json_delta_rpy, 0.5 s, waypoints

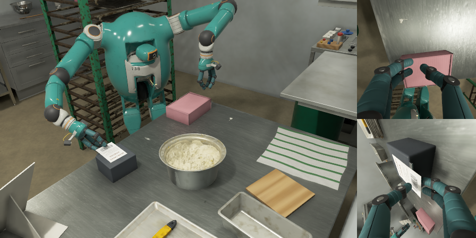R 664 -284 82, 45 70 -56, -55 -28 -79, 20, tips 0 -18 146, 12 18 147, -12 19 146. L 461 248 168, 1 0 -100, 42 -91 1, 13, tips 0 16 145, 12 -15 147, -12 -15 146. Base. Camera 1676 -237 790, -82 23 -53, 29 96 -4

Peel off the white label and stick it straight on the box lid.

{"right": {"position": {"x": -0.1, "y": -0.1, "z": 0.1}, "grip": 0.00, "thumb": {"thumb_x": 0.0, "thumb_y": 11.5, "thumb_z": 0.0}, "index": {"index_x": 0.0, "index_y": -10.9, "index_z": 0.1}, "middle": {"middle_x": 0.0, "middle_y": -8.7, "middle_z": 0.5}}, "left": {"thumb": {"thumb_x": 0.0, "thumb_y": -0.1, "thumb_z": -0.5}, "index": {"index_x": 0.0, "index_y": -0.3, "index_z": 0.1}, "middle": {"middle_x": 0.0, "middle_y": 0.1, "middle_z": 0.0}}, "base": {"forward": 0.1, "left": 0.0, "turn_left": 0.0}}
